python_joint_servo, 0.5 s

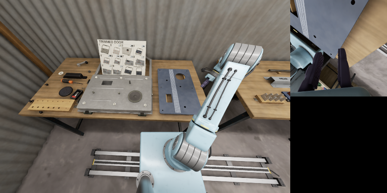R joints 30 48 -8 81 -15 103 71, 495 -254 116, -30 48 -83, 44 -70 -56, 29. Torso joints 488. Base. Head 0 55. Camera 13 185 664, 57 0 -82, 0 -100 0
arm.servo_j([0.528, 0.831, -0.146, 1.416, -0.255, 1.791, 1.245])
arm.gripper.move(0.029)
torso.move(0.488)
base.move(0.000, 0.000, 0.000)
head.move(0.000, 0.961)

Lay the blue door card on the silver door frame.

arm.servo_j([0.757, 1.052, -0.054, 1.239, -0.082, 2.277, 1.287])
